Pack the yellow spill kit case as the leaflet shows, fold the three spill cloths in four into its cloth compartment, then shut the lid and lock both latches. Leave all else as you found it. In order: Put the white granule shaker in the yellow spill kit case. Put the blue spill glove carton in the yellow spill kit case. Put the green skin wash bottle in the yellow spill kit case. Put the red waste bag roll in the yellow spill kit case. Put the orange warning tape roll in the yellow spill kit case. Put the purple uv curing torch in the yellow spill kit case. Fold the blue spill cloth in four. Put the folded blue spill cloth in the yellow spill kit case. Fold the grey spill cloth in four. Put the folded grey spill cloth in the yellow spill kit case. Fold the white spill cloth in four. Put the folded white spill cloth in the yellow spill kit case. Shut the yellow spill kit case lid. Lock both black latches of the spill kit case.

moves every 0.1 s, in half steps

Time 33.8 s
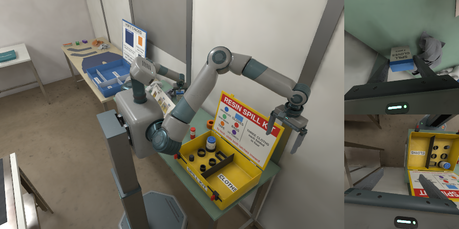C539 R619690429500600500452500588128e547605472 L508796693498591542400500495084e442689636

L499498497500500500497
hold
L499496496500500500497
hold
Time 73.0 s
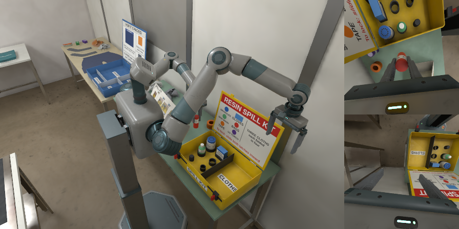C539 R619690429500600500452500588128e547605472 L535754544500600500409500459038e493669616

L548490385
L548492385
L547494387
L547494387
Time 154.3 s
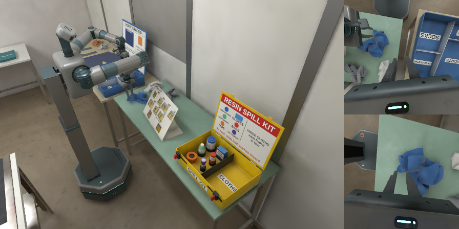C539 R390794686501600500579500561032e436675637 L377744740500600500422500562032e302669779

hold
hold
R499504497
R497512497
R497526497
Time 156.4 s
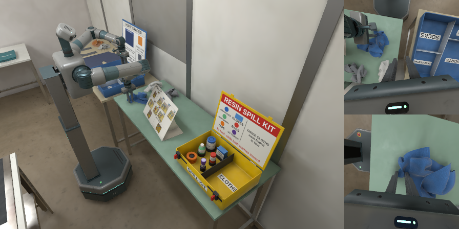C539 R389808686500600501579499561024e436690636 L377744740500600500422500562032e302669779

R498508495497500501494
hold
hold
hold
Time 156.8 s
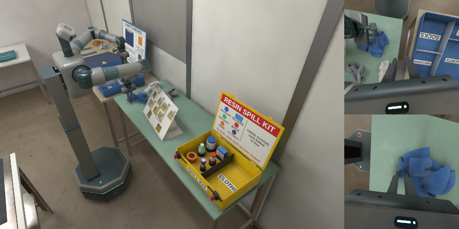C539 R389808686500600501580499561019e436690636 L377744740500600500422500562032e302669779

R498508495500500500492
hold
hold
hold
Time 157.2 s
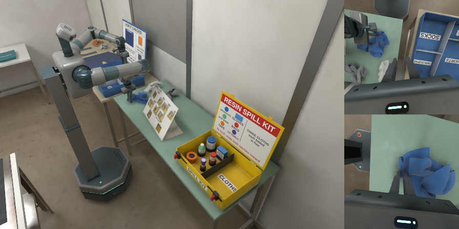C539 R389808686500600501580499560012e436690636 L377744740500600500422500562032e302669779

R498508495497498501496
hold
hold
hold
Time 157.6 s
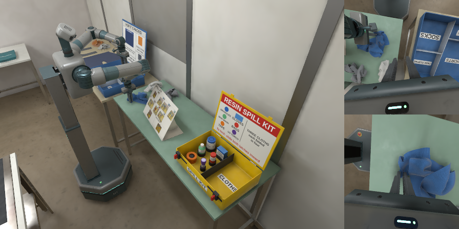C539 R389808686500600501579499561010e436690636 L377744740500600500422500562032e302669779

R498508495500500500495
R498508495500500500495
hold
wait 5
R496504492 L500504494
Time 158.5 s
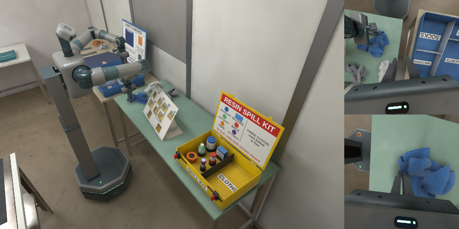C539 R389808686500600501579499561007e436690636 L377744740500600500422500562032e302669779

R498498489 L502512488
R500488483497500501500 L505530479
R502474477 L508544471
R503462472 L511560462
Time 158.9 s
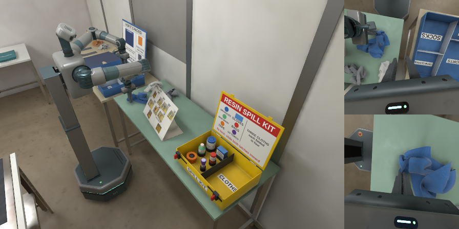C539 R389807685500600500579500561003e437689635 L377748738500600500422500562032e304671779

R505456466 L513570456
R506458460 L513580451e546540489
R505464455498496499500 L516582448500500500500
R506474451498494499500 L517584451
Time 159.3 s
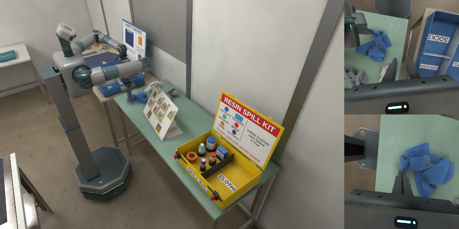C539 R390800679500600500579500561003e440683631 L380761731500600500422500562032e311677777

R507480449498492499500 L518582449
R508486446499492502500 L519582452
R506488445499492502500e525498453 L519582452
R507490443499490502500 L519582452
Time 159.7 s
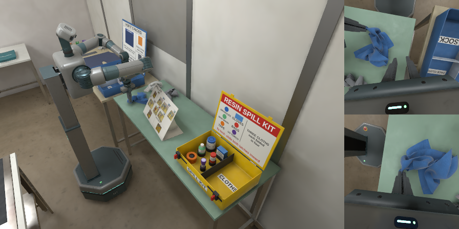C539 R391797671500600499576501565003e443681625 L383775723499600500422500562032e320686774

R506490445500490500500 L517582451
R507490449500492500500e521508452 L515574457
R505490455498494499500 L513564462
R505494466498496499500 L510548472
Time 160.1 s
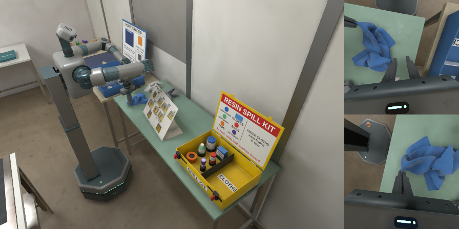C539 R393796663500600499573501569003e446682617 L386788716499600500422500562032e326695770

R502494477500496500500 L507530479e520518486
L502516488
R498498493500498500500
R499500497
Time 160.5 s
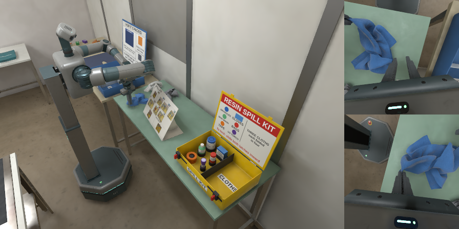C539 R393795660499600499572501570003e447681615 L387792713500600500422500562032e329697769

hold
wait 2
L498498499
R496498499 L497498501
hold
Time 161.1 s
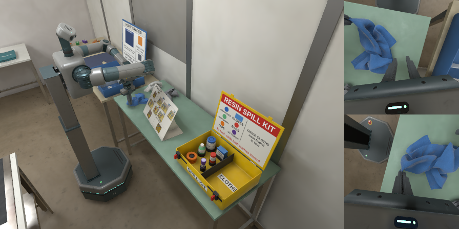C539 R393795660500600499571501570003e447681615 L387792714500600500422500562032e329697769

hold
R498500499
hold
hold
L496502492500494500496
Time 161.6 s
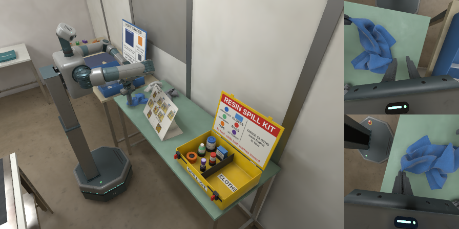C539 R393795660500600499571501570003e447681615 L387792714500600500422500562032e329697769

L494504487500488500500
L490510475500478500500
L488514466500468500500
L485518457500462500500
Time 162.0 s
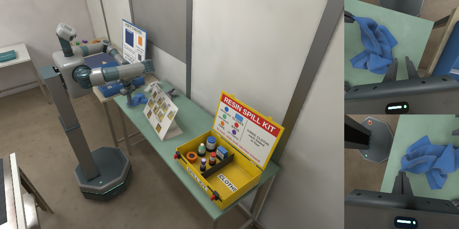C539 R393795660500600499571501570003e447681615 L386793711500600500416500554028e329699768

L484520454500458500500
L483520452500456500500
L481522451500454500500
L483522452500454500500
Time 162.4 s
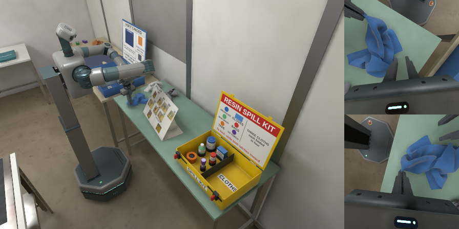C539 R393795660500600499571501570003e447681615 L384797703500600500405500532028e331705765

L482524454500456500500
L488526460500464500500
L496528469502474501500
L505532480504484501500
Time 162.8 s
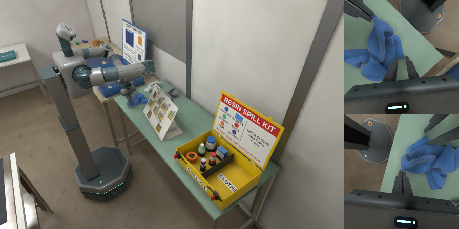C539 R393795660498600501571500570003e448682613 L381801697501600498401501511028e331711763

L510534491
L510534497
L509528499e518510485
L505518498
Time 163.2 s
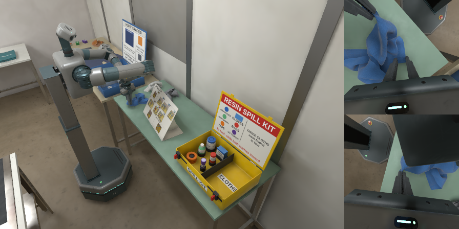C539 R393796660499600499571501570003e447681615 L383807696500600499400500508028e334715760

L504510499
hold
hold
hold
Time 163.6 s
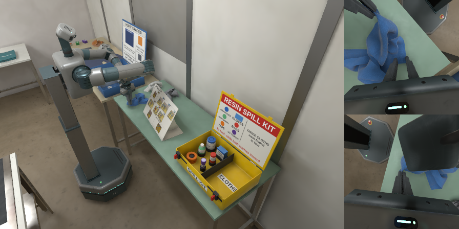C539 R393795660500600499571501570003e447681615 L384808696500600500400500508028e335714760

L498506499500500500493
hold
hold
L496506501501500503500
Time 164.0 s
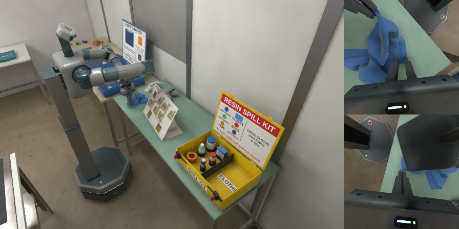C539 R393796660500600499571501570003e447681615 L384808696501600500400501507021e335715760

L496506501501500503495
hold
hold
hold
L494506500499500502494
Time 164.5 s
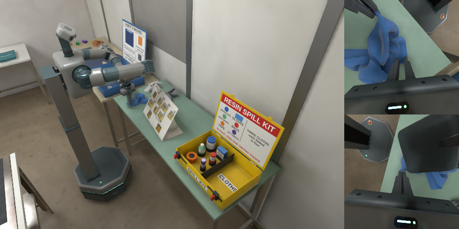C539 R393795660500600499571501570003e447681615 L384808696501600500400501507016e335714760

hold
hold
hold
L494506500499500502497
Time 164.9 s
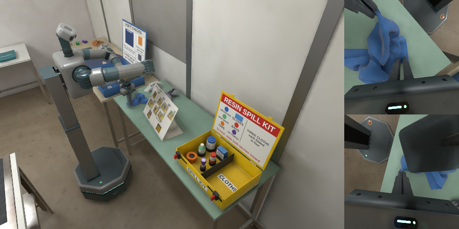C539 R393795660500600499571501570003e447681615 L384808696501600500400501507005e335715760

hold
hold
hold
L494506500501500503495
hold
